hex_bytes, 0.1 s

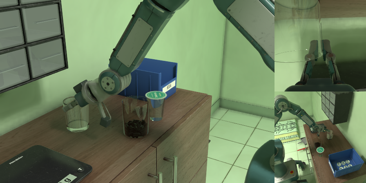R -216 394 859, -75 56 35, -43 -1 -90, 6. Camera 489, -1 38 93, 100 2 0

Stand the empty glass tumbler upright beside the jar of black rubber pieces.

7FC8117CC7FA7F67FAFFF
